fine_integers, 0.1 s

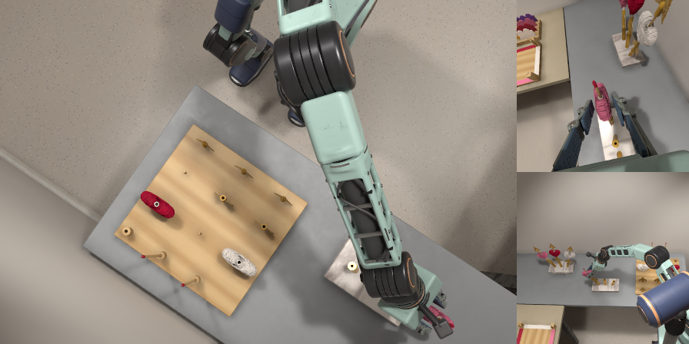R 431 599 951, -2 53 -85, 100 3 0, 43. Base. Camera 516 261 2158, -10 -6 -99, -57 82 0
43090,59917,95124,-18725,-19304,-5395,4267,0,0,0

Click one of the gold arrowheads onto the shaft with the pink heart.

43175,57686,98269,-18721,-19323,-5370,3640,-4,1,3
